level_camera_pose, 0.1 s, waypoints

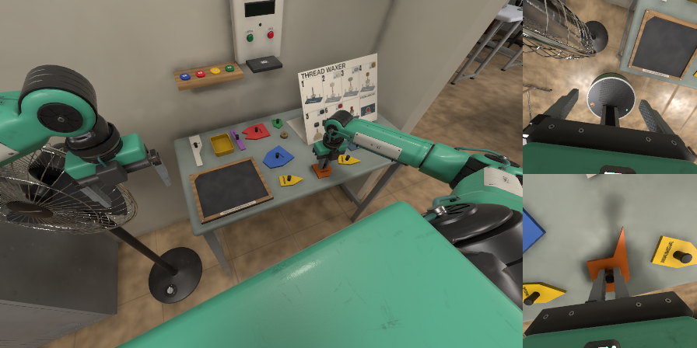R 252 637 544, 0 100 1, 96 0 27, 14. L -261 363 241, 0 100 0, 90 0 44, 110. Camera 660, 0 79 62, 100 0 0
R563659386500600501596500527014 L435591310500600500590500544110

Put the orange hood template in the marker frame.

R563652386499600501596500527000
